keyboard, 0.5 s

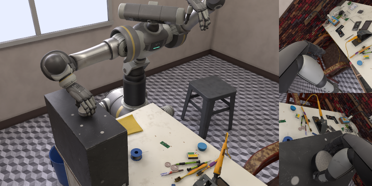R -201 572 783, 0 100 1, 92 0 -40, 46, tips 13 9 105, 18 67 106, 3 68 106, -10 78 102, -23 79 90. L 237 337 1077, 0 100 0, -60 0 80, 81, tips 13 10 103, 18 -89 104, 3 -90 105, -11 -90 102, -24 -88 86. Camera 889, 0 54 84, 100 0 0

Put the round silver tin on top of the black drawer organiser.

R> f3 x1 thumb -1 -9 0 index 0 6 0 middle 0 5 1
